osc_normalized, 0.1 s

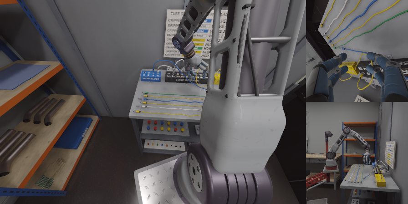R 739 -287 135, -23 -55 -80, 68 50 -53, 47, tips 18 -31 146, 18 31 146, -18 31 147, -18 -31 146. Camera 287 166 500, 64 -20 -74, -30 -95 0

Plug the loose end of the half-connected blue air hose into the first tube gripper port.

[-0.047, -0.097, -0.012, 0.061, -0.104, -0.208, 0.25, 0.000, 0.000, 0.000, 0.000, 0.000, 0.000, 0.000, 0.000, 0.000, 0.000, 0.000, 0.000]
